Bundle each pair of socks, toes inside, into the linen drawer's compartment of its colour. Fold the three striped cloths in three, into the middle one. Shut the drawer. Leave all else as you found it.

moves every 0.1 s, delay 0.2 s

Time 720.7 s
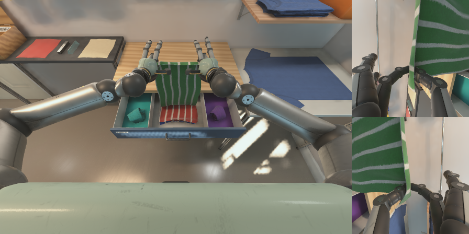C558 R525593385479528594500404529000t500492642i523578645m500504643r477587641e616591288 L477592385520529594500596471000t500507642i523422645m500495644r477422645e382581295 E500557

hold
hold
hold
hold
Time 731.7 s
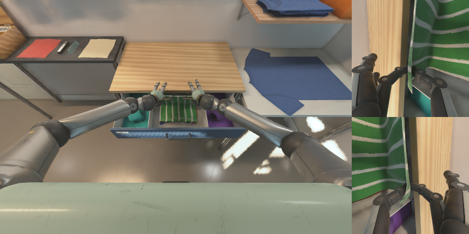C558 R525661393479563575500423564000t500492642i523578645m500504643r477587641e602606288 L477660393521563575500576435000t500507642i523422645m500495645r477422645e397599295 E500557

R500510487497500500500 L500510487497500500500e499501498
R500510488495500500500 L499510488495500500500
R500509489494500500500 L499510489494500500500
R500509489493500500500 L500510490493500500500
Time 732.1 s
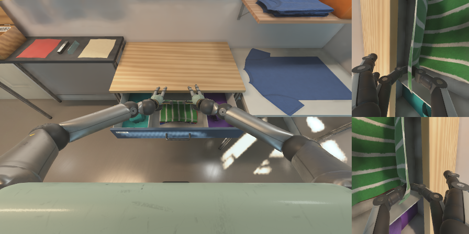C558 R525665389479565573500426567000t500492642i523578645m500504643r477587641e602607286 L477665389521566573500574433000t500507642i523422645m500495645r477422645e397600294 E500557

R500509488492500500500 L500510490492500500500
R500509488492500500500e496500504 L500510489492500500500
R500509489492500499500 L500509490492500500500
R500508491493500500500m500466475 L501508491493500500500
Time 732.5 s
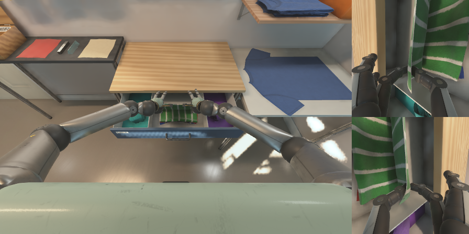C558 R525670383479573565500434575000t500492642i523578645m500504643r477587641e601608286 L476671384521574564500566425000t500507642i523423645m500495645r477422645e398602293 E500557

R500507491493500500500 L500506493494500500500
R500506491493500500500 L500506493494500500500
R500505492494500500500 L500505493494500500500
R500506492494500500500 L500506492493500500500
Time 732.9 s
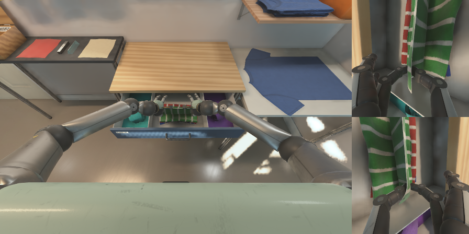C558 R525674379479580556500442582000t500492642i523578645m500504643r477587641e599609287 L477674380521580557500558419000t500507642i523422645m500495645r477422645e399603294 E500557

R500505493494500500500 L500506493494500500500
R500502496496500500500 L500503496496500500500
R500500498
hold
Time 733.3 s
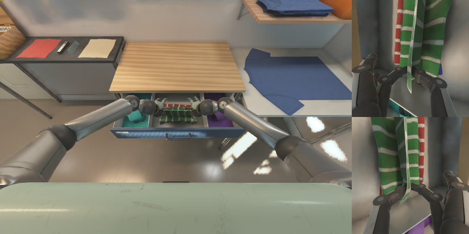C558 R525677376479584549500450586000t500492642i523578645m500504643r477587641e598609287 L477677377521584549500551414000t500506641i523422645m500495645r477422645e401603294 E500557

hold
L500499499
hold
R500499500
hold
R500499500
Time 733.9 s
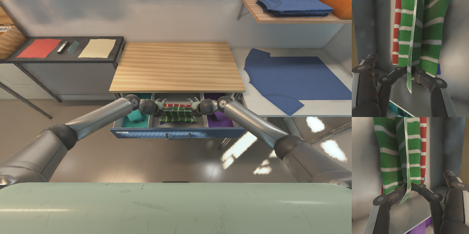C558 R525677376479585549500450587000t500492642i523578645m500504643r477587641e597609288 L477677377521585549500550413000t500506641i523422645m500495645r477422645e401603295 E500557

hold
hold
R500493504504500500500 L500492503504500500500e497496502
R500487509508500500500 L500486507508500500500
R501485510509500500500 L500485509509500500500
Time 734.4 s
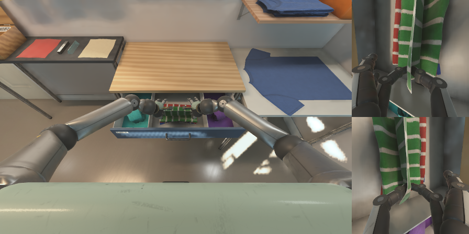C558 R525676377479584551500448586000t500492642i523578645m500504643r477587641e598609287 L477676378521584551500552414000t500506642i523423645m500494645r477422645e401602295 E500557

R500486510509500500500 L499487509509500500500
R500487510508500500500 L500487510508500500500
R500488510508500500500 L500487510508500500500
R500488511509500500500 L500487510509500500500
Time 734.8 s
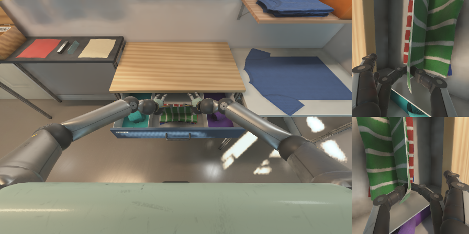C558 R525670382479577561500438578000t500492642i523578645m500504643r477587641e600608287 L477670383521577561500562422000t500506642i523422645m500495645r477422645e398601294 E500557

R500487511509500500500 L500487509509500500500
R500487510508500500500 L500487509508500500500
R500487510508500500500 L500487510508500500500
R500487511506500500500 L499487512506500499500
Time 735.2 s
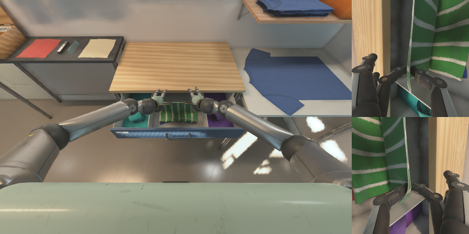C558 R525665387480570569500430571000t500492642i523578645m500504643r477587641e602607287 L477665387520570569500570429000t500506642i523422645m500495645r477422645e397600294 E500557

R500487512504500500500 L500487512504500499500
R500487513503500500500e497494508 L500486512503500500500
R500487513503500500500e497494509 L500486512503500500500
R500486512503500500500 L500487512
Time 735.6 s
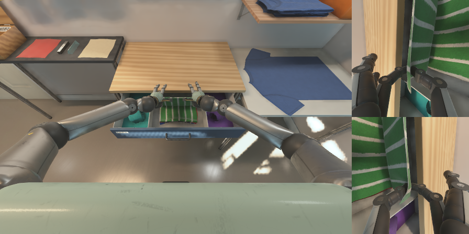C558 R525660393480564574500424565000t500492642i523578645m500504643r477587641e602606289 L477659393521564574500576435000t500507642i523422645m500495645r477422645e397599295 E500557

R500487511502500500500 L500486513502500500500
R500486512502500500500 L500486513503500500500e504493508
R500488512502500500500 L500488511503500500500
R500494510502500500500 L500493509
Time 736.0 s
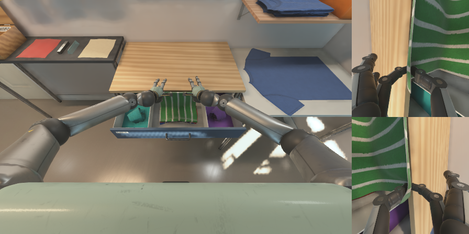C558 R526654399480561576500422563000t500492642i523578645m500504643r477587641e600604291 L477654399521561576500578437000t500507642i523422645m500495645r477422645e398597298 E500557

R500500506 L500501506
R500504502 L500505503
R500507500 L500507500
R500509499 L500508498
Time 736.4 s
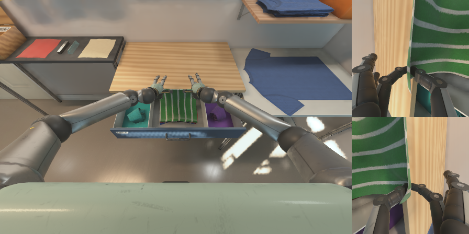C558 R525653402480560577500421561000t500492642i523578645m500504643r477587641e599604293 L477653402521560577500579438000t500507642i523422645m500495645r477422645e399596299 E500557

R500509498 L500509498
R500508498 L500509498
R500509498 L500508498
R500508497 L500507497
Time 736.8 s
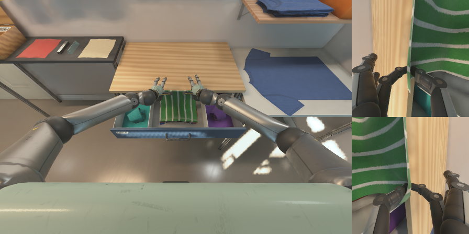C558 R526658402480560577500421561000t500492642i523578645m500504643r477587641e598605292 L477658402521560577500579438000t500507642i523422645m500495645r477422645e400598298 E500557

R500507495 L500507495
R500507494 L500507494
R500507494 L500507494
R500508491499500500500 L499509491499500500500
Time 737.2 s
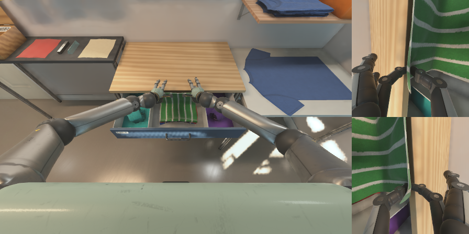C558 R525661401480560577500421561000t500492642i523578645m500504643r477587641e598606291 L477661401521560577500579438000t500507642i523422645m500495645r477422645e401599298 E500557

R500510488498499500500 L500510488498500500500
R500510487498499500500 L500510487498500500500
R500510486498500500500e502501498 L500511486498500500500e499501498
R500510487498500500500 L500511486498500500500
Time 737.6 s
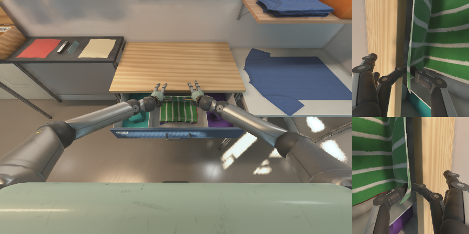C558 R526666396479562576500423563000t500492642i523578645m500504643r477587641e598607289 L477666396521562576500577436000t500507642i523422645m500495645r477422645e400601296 E500557

R500510487498500500500 L500510487498500500500
R500511487498500500500 L500511487498500500500
R500511486497500500500 L500510487497500500500
R500508487495500500500 L500509488495500500500
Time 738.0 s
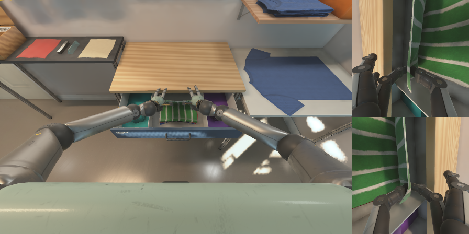C558 R525671391479564574500425566000t500492642i523578645m500504643r477587641e600608287 L477671391521564574500575434000t500506642i523422645m500495645r477422645e399602294 E500557

R500506489494500500500 L500507489494500500500
R500507489493500500500 L500507489493500500500
R500507488492500500500 L500506490492500500500
R500506488492500500500 L500506490492500500500
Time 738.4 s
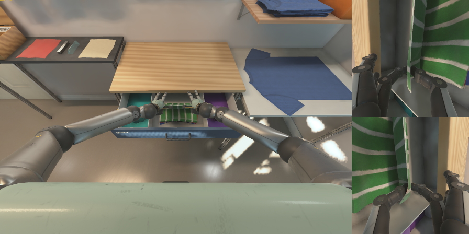C558 R525675386479570568500431572000t500492642i523578645m500504643r477587641e600609286 L477675386521571568500569428000t500506642i523422645m500495645r477422645e399603293 E500557

R500505489492500500500 L500506490493500500500
R500504490493500500500 L500505490493500500500
R500503491494500500500 L500503491493500500500
R500502491494500500500 L500502492493500500500
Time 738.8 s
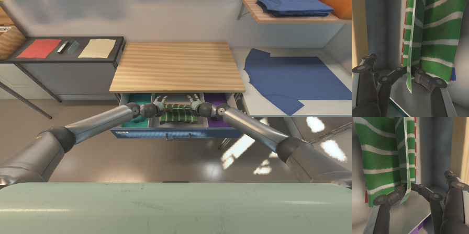C558 R525678381479578559500439579000t500492642i523578645m500504643r477587641e599610286 L477678382521578559500561421000t500506642i523423645m500495645r477422645e400604293 E500557

R500502491493500500500 L500502492494500500500
R500502492493500500500 L500502492494500500500e504497506
R500501493494500500500t500523487 L499503492494500500500e505497506
R500500495 Le504499504
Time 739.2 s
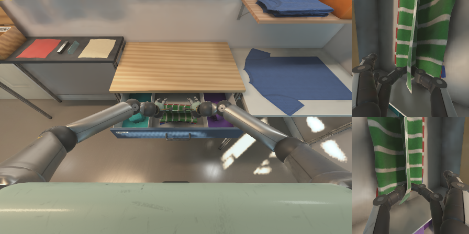C558 R525679377479583551500447585000t500492642i523578645m500504643r477587641e597610287 L477680378521583552500553415000t500506641i523422645m500495645r477422645e401604294 E500557

hold
hold
Rm500465474
L500499499
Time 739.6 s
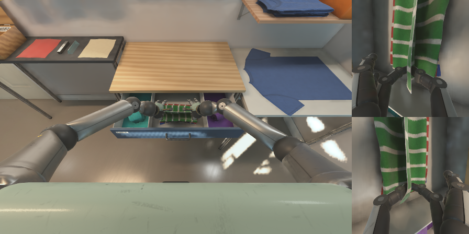C558 R525680376479585549500450586000t500493642i523578645m500505644r477587641e597610287 L477680377521584549500550414000t500506641i523422645m500495645r477422645e402603295 E500557

hold
R500500498499500500500 L500500497499500500500
R500501495497500500500 L500501495497500500500
R500502493497500500500 L500502494496500500500
R500502493497500500500e499498503 L500502493497500500500
R500502492496500500500 L500502493497500500500
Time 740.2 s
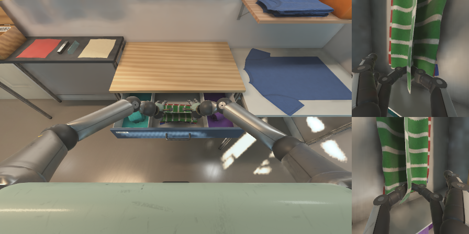C558 R525680375479586547500452588000t500493642i523578645m500505644r477587641e596611287 L477681376521586546500547412000t500506641i523422645m500494645r477422645e402603295 E500557

R501502493496500500500 L500502493496500500500
R500503492496500500500 L500502493496500500500
R500503492497500500500 L500502492497500501500
R500502494498500500500t500523486 L500502494498500501500
